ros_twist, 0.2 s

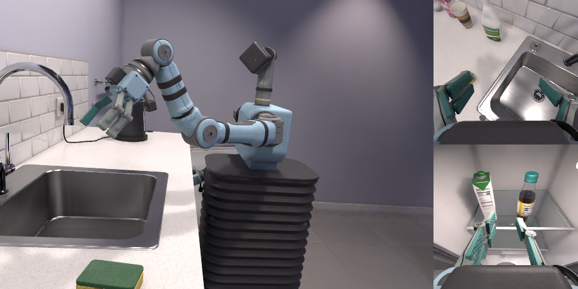R 345 -380 687, 90 4 -42, 3 -100 -3, 41. L 526 543 1148, 52 39 -76, 56 -83 -4, 120. Camera 343 1236 1278, -12 -97 -21, -99 11 9

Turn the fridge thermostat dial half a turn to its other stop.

right_twist: {linear: {x: -0.084, y: -0.091, z: 0.070}, angular: {x: 0.07, y: -0.09, z: -0.23}}
right_gripper: {position: 0.041}
left_twist: {linear: {x: 0.000, y: 0.000, z: 0.000}, angular: {x: 0.00, y: 0.00, z: 0.00}}
left_gripper: {position: 0.120}
